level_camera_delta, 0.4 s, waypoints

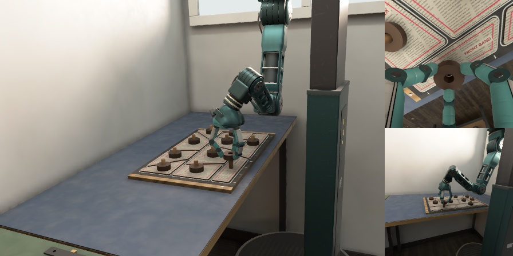R 97 397 1090, 0 100 -1, 100 0 0, 39, tips 0 -27 152, 24 14 152, -24 14 152. Base. Camera 1287, -2 27 96, 100 6 0

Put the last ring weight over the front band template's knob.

R501529499500500500485t500526487i466485480m532481480 B500500500
